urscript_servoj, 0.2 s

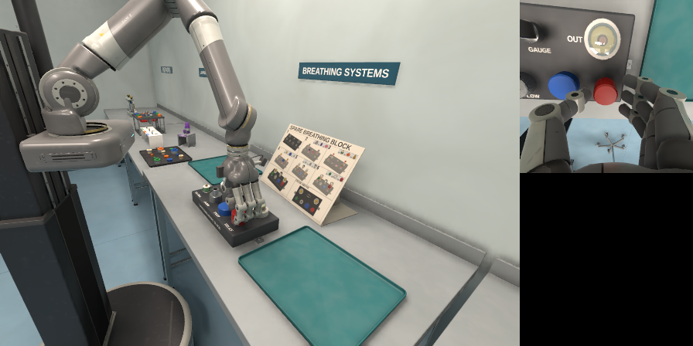R joints -16 43 -42 122 42 38 -4, 478 -169 97, 1 -4 -100, 34 -94 4, 52, tips 0 -39 176, 30 36 178, 0 36 178, -30 36 178. Torso joints 849. Base. Camera 355 -786 487, 26 88 -39, 96 -27 4
servoj([-0.2726, 0.7440, -0.7389, 2.1320, 0.7251, 0.6704, -0.0699])
rq_move(168)
set_thumb([0.000, -0.039, 0.176])
set_index([0.030, 0.036, 0.178])
set_middle([0.000, 0.036, 0.178])
set_ring([-0.030, 0.036, 0.178])
set_torso([0.849])
set_base([0.000, 0.000, 0.0000])

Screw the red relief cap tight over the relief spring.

servoj([-0.1567, 0.6825, -0.6100, 2.1391, 0.6337, 0.5956, -0.4448])
rq_move(169)
set_thumb([0.000, -0.038, 0.176])
